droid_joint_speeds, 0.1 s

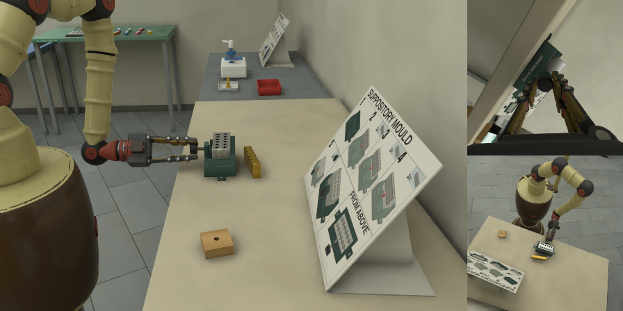R joints -48 44 40 115 -112 98 -112, 488 126 934, 95 -32 0, 21 61 76, 32. Torso joints 264. Base. Camera 280 -896 1426, 28 85 -45, 94 -33 -2

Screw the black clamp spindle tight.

[0.01, -0.18, 0.28, -0.19, -0.01, -0.02, 1.93, 0.85, 0.000, 0.000, 0.000, 0.00]
